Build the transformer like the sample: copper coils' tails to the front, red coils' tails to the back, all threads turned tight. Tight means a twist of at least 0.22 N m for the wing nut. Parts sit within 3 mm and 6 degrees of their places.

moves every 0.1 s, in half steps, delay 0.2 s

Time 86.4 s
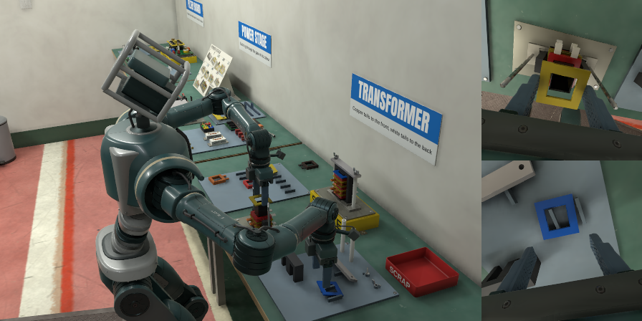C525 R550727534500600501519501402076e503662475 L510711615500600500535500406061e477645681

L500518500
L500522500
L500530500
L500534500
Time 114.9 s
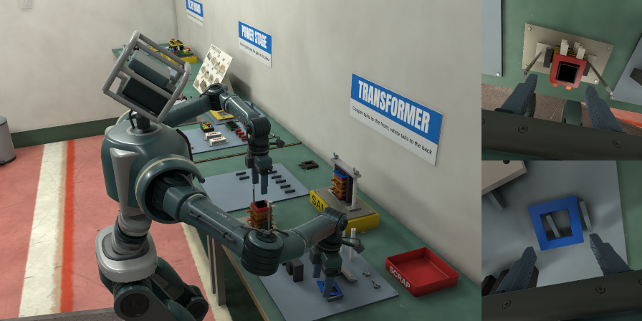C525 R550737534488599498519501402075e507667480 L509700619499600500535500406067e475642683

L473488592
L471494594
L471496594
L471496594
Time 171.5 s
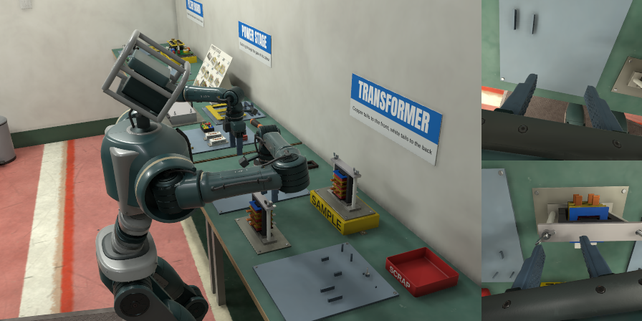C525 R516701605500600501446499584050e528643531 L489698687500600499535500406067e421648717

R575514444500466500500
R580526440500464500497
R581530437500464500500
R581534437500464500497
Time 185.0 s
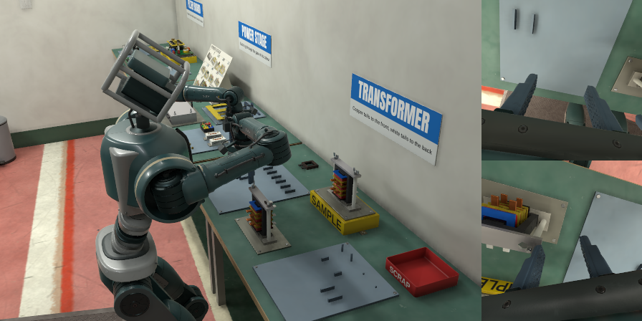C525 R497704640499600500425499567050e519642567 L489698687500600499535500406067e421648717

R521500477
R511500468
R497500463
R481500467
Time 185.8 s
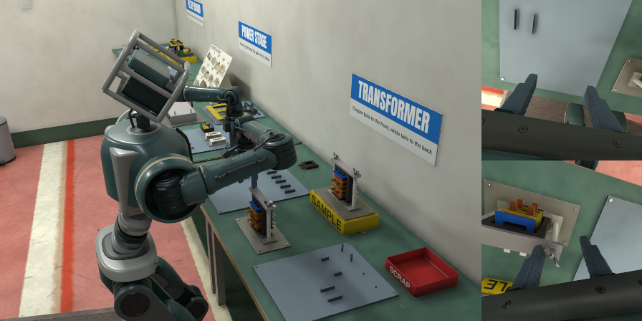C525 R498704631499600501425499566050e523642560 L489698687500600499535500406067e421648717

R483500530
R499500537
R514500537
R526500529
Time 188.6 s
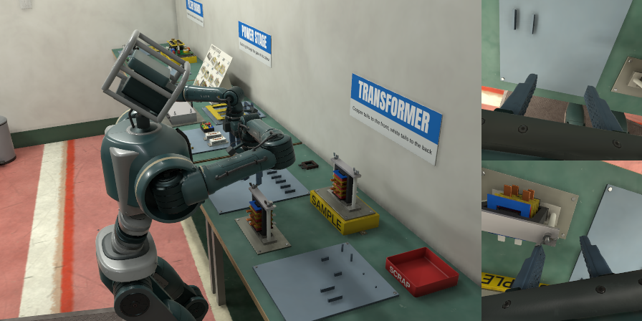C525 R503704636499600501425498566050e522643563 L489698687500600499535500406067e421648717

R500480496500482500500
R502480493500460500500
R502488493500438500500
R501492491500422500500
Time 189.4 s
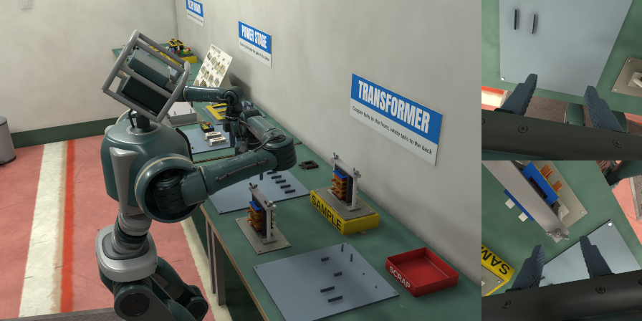C525 R503700633499600501400499501045e523643560 L489698687500600499535500406067e421648717

R501510491500420500496
R502516493500438500500
R500520496500458500500
R499526498500478500500
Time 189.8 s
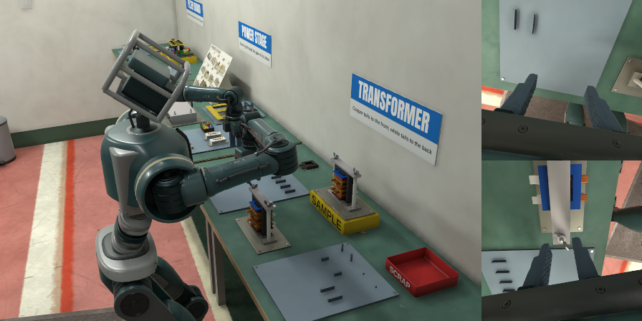C525 R504701631499600501418500442030e524645558 L489698687500600499535500406067e421648717

R499528498499494498470
R500520500
hold
hold
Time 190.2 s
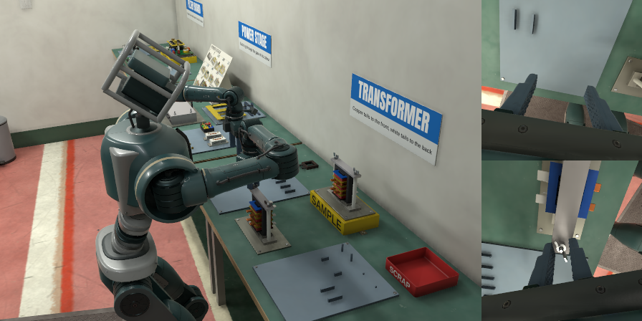C525 R504707630499600501427500431017e524648558 L489698687500600499535500406067e421648717

hold
hold
R500500500501514502500
R500500500501532502500
R499500498500554500500e499488498
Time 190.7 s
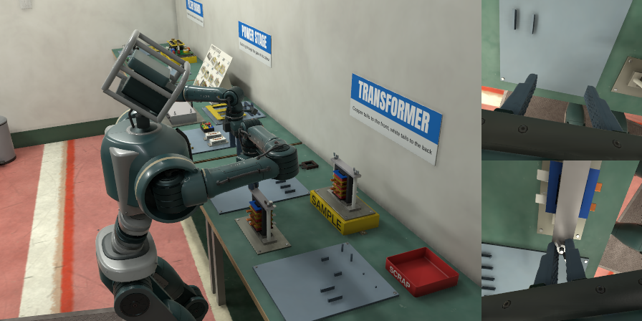C525 R504707631499600501426500433011e524649558 L489698687500600499535500406067e421648717

R499500498500572500500
R499500498500582500500
R499500498500588500500
R499500498498590501500
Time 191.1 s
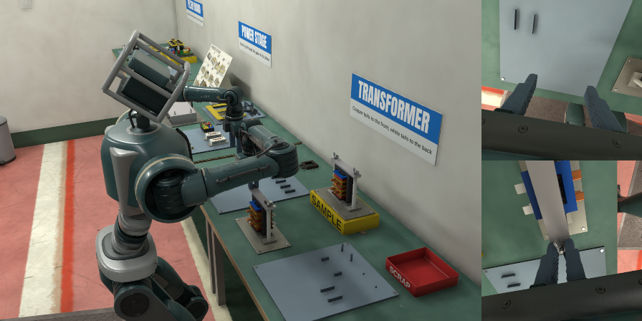C525 R504707631499600501404499472011e524647558 L489698687500600499535499406067e421648717

R499500498498590501500
R499500498500590500500
R499500498500590500500
R497500499500590500500
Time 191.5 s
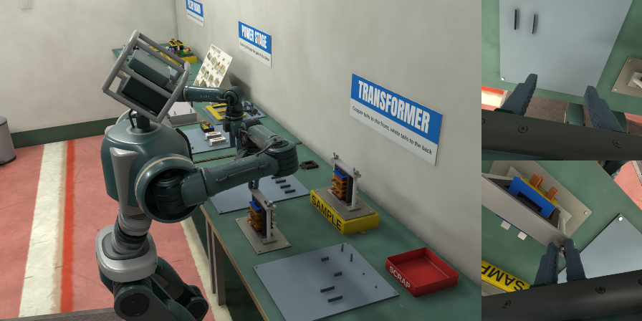C525 R504707631499600501408499539011e524646558 L489698687500600499535500406067e421648717

R497500499500590500500
R497500499501590502500
R497500499501590502500
R498500501501590502500
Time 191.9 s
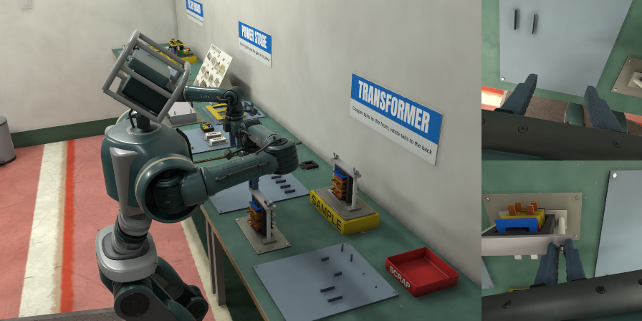C525 R504707631500600501454499589011e524644558 L489698687500600499535500406067e421648717

R498500501501592502500
R498500501501592502500
R498500501501590502500
R498500501501586502500e496482501
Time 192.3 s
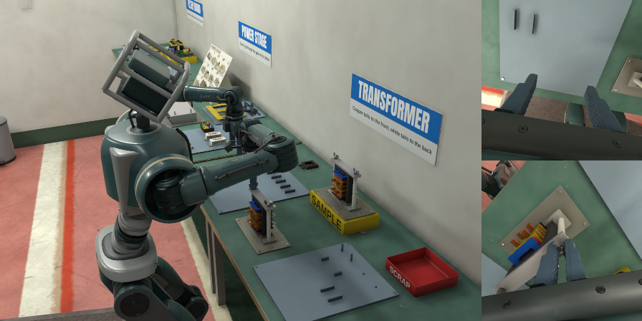C525 R504707631500600501520499598011e524643558 L489698687500600499535500406067e421648717

R498500501501578502500
R498500501500558500500
R498500501500538500500
R498500501501522502500
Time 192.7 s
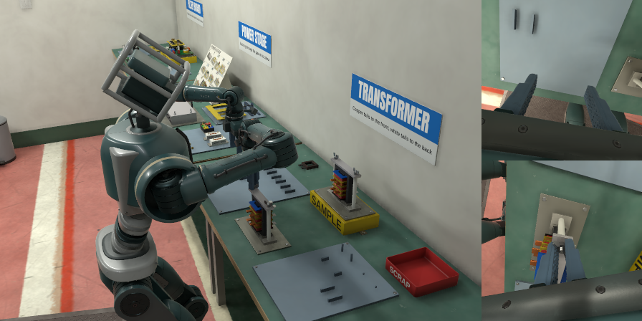C525 R504707631500600501572500570011e523640558 L489698687500600499535500406067e421648717

hold
hold
R498500501500502500519
hold
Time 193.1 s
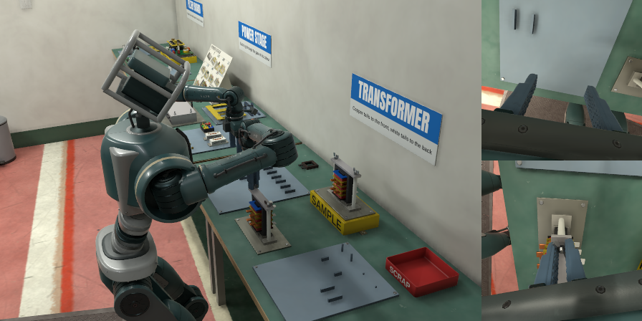C525 R504707631499600501580500560011e523639558 L489698687500600499535500406067e421648717

hold
hold
R502498499
R502482499
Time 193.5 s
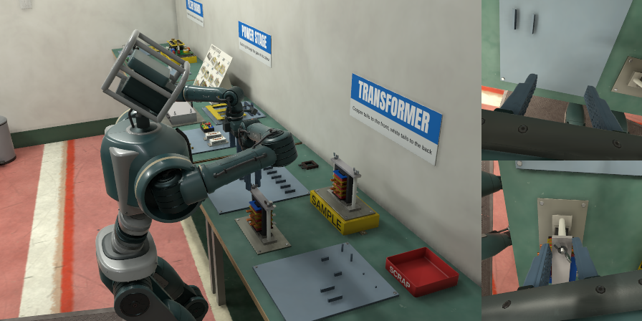C525 R503707631499600501581500559030e523639559 L489698687500600499535500406067e421648717

R501466497500494500500
R503470490500472500500
R506482483500448500500
R510492475500428500500
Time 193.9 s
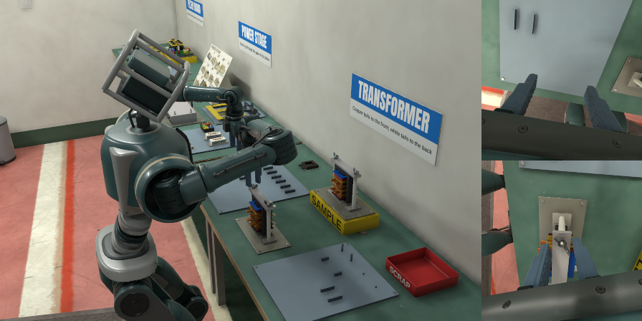C525 R503702630499600501578500563030e522637558 L489698687500600499535500406067e421648717

R511496472500414500500
R512496470500408500500
R511496468500406500500
R512496470500406500500
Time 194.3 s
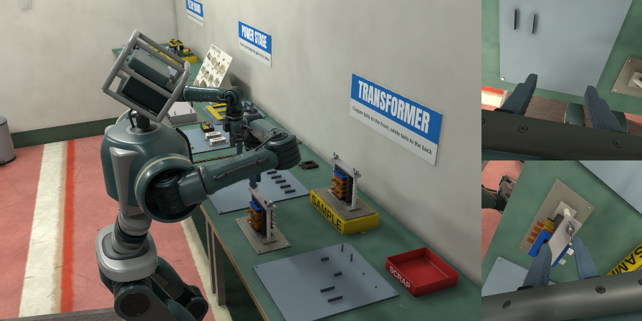C525 R506700625499600501531499595030e524638552 L489698687500600499535499406067e421648717

R512496470500406500500
R511496468500406500500
R512496470499406498500
R512500470499406498500
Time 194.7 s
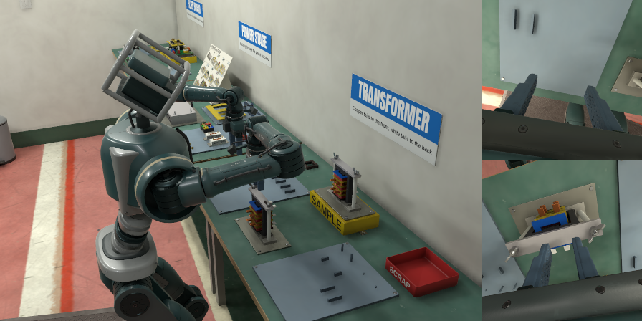C525 R508700618499600501460498592030e527640545 L489698687500600499535499406067e421648717

R512504470498406501500
R512504470498406501500
R511504468500406500500
R511506468500406500500
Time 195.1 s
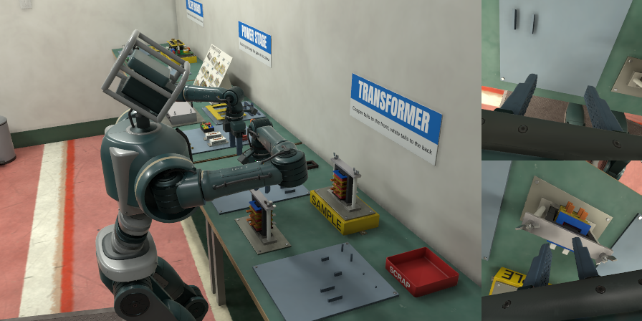C525 R511700611499600501410499543030e528643538 L489698687500600499535499406067e421648717

R512506470500406500500
R512504470500410500500e500504466
R510506470500414500500
R509510478500432500500
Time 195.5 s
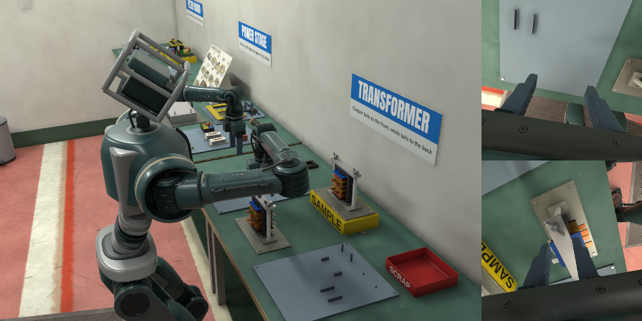C525 R514701604500600501404500473030e528646530 L489698687500600499535499406067e421648717

R507516485500452500500
R503524492500474500500
R501530497500492500470
R500520500
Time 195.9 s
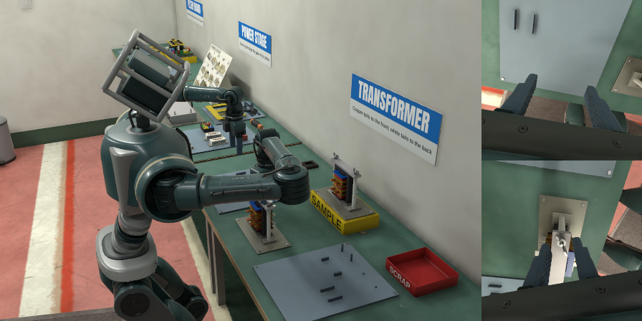C525 R516704599500600501426501433030e528648524 L489698687500600499535500406067e421648717

hold
hold
R498500501
hold
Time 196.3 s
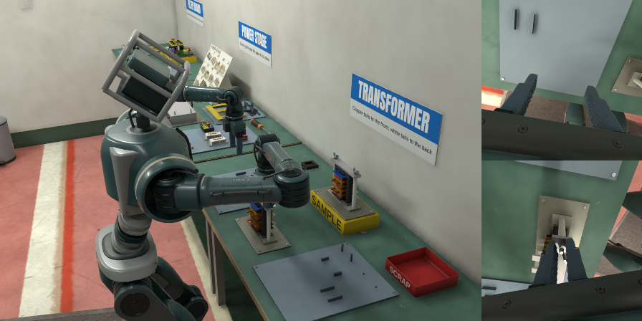C525 R516707599500600501426501432012e528650524 L489698687500600499535500406067e421648717

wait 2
R498500501500514500500
R498500501500532500500
R500500500500552500500
R500500500498568501500
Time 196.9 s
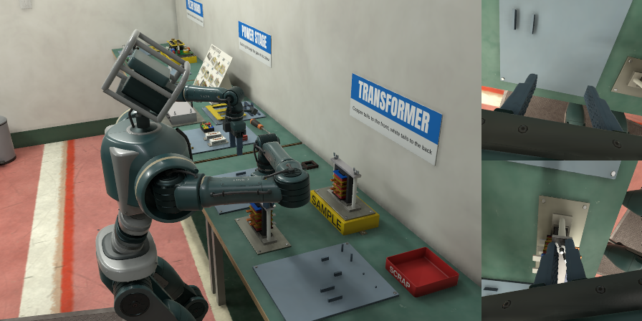C525 R516707599500600501423501436012e528650524 L489698687500600499535500406067e421648717

R499500498500580500500
R499500498500586500500e499492498
R499500498500588500500
R499500498500588500500
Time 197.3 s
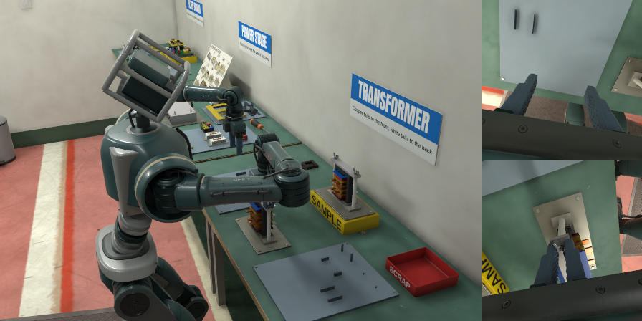C525 R516707599500600501402500479011e528650524 L489698687500600499535500406067e421648717

R499500498501588502500
R499500498501588502500
R499500498500588500500
R497500499500590500500e499488503
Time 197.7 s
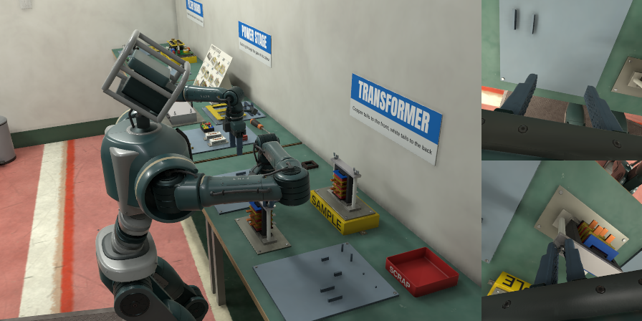C525 R516707599500600501410500545011e528649524 L489698687500600499535499406067e421648717

R497500499501588502500
R497500499501588502500
R497500499501590502500
R497500499501590502500
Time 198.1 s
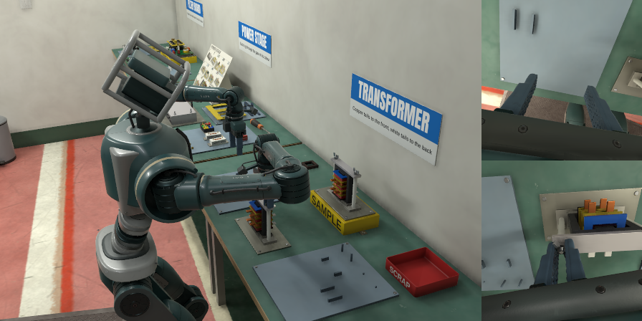C525 R516707599500600501457499590011e528648524 L489698687500600499535500406067e421648717

R498500501500588500500
R498500501500588500500
R498500501501584502500
R498500501501574502500e499492498
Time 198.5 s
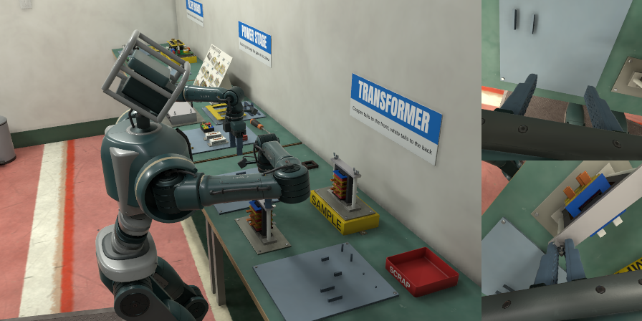C525 R516707599500600501522499598011e528647525 L489698687500600499535500406067e421648717

R498500501501556502500
R498500501501538502500
R498500501501522502500
hold
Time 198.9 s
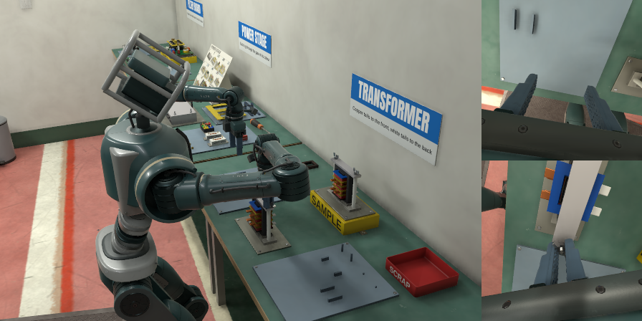C525 R516707599500600501568499573011e528646525 L489698687500600499535500406067e421648717

hold
R498500501501502502523
hold
hold
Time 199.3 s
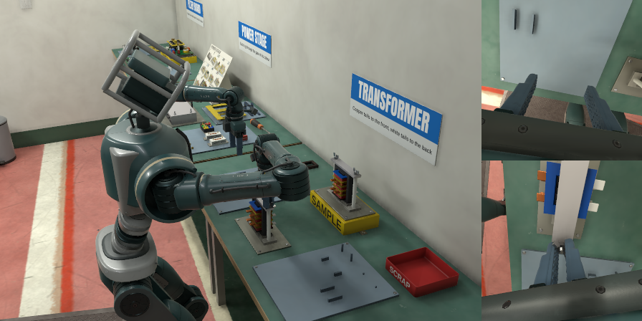C525 R516707599500600500574500567011e528646525 L489698687500600499535500406067e421648717

R500500500502502499500
hold
hold
R502496499
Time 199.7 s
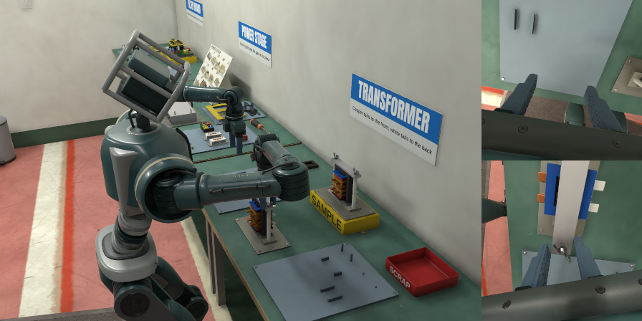C525 R515707599500600501575499566034e528646525 L489698687500600499535500406067e421648717

R500482500
R500464500
R500444496
R504434483
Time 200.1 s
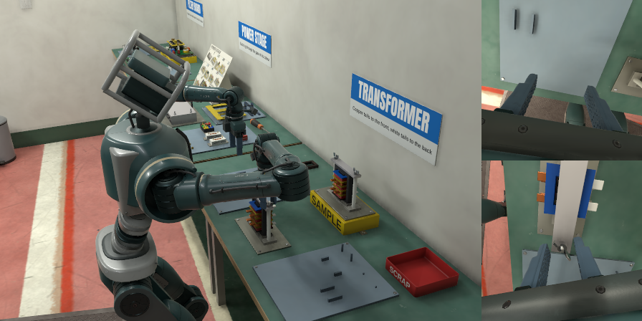C525 R515706599500600501575499566034e528645524 L489698687500600499535500406067e421648717

R513450455
R520474424
R523488408
R525490407
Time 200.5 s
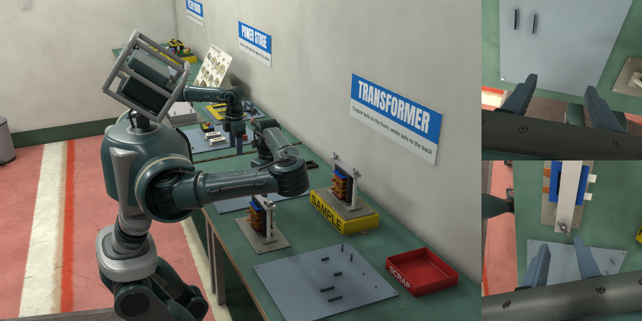C525 R517693594500600501575499566034e526640519 L489698687500600499535499406067e421648717

R525492407498500501500
R524494410
R521494415
R520496422e456504433
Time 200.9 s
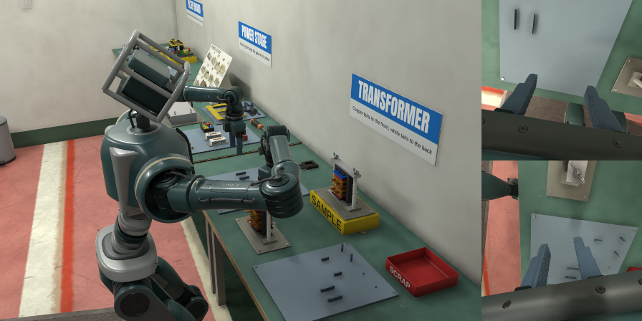C525 R522691573500600501575499566034e519642498 L489698687500600499535499406067e421648717

R514498441e465502453
R509498462
R506498483
R502500495
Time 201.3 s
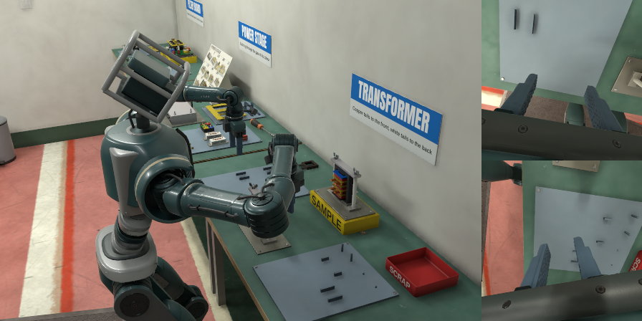C525 R526690557500600501575499566034e510644483 L489698687500600499535499406067e421648717

hold
hold
hold
hold
